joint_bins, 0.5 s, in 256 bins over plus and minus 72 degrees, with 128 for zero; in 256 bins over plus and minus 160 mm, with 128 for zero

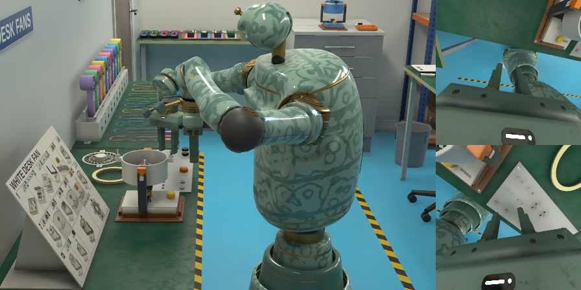R joints 77 48 -62 130 134 -136 -97, 397 -190 129, 1 1 -100, 71 -70 0, 39. L joints 117 50 -82 131 152 -121 114, 367 184 242, -1 -1 -100, -18 -98 1, 26. Torso joints 246. Base. Camera 577 1683 807, -17 -93 -33, -98 17 1

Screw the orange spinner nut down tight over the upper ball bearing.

73 162 162 144 96 151 60 100 128 128 128 128 128 128 128 61 128 128 128 128
